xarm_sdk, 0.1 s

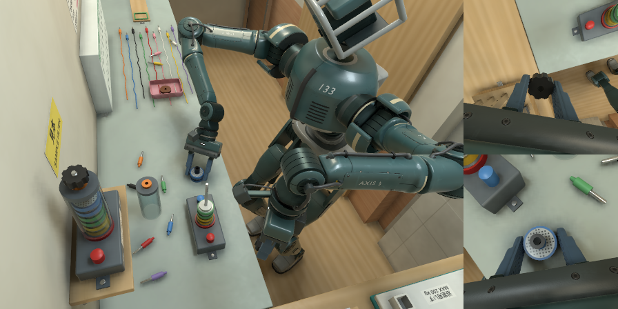R 467 -62 18, 47 39 -79, 64 -77 0, 51. L 526 326 256, 19 4 -98, -74 -65 -17, 35. Base. Camera 788 509 856, -42 -52 -74, -84 54 9
right.set_servo_cartesian([467.1, -61.6, 17.7, -179.9, -37.6, 39.4])
right.set_gripper_position(395)
left.set_servo_cartesian([525.6, 325.7, 256.2, -170.0, -5.5, -49.6])
left.set_gripper_position(272)
base.move(0.0, 0.0, 0.0)

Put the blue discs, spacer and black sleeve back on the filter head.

right.set_servo_cartesian([467.2, -61.7, 18.1, -179.9, -37.6, 39.5])
right.set_gripper_position(356)
left.set_servo_cartesian([525.5, 325.5, 256.5, -170.0, -5.5, -49.6])
left.set_gripper_position(1)
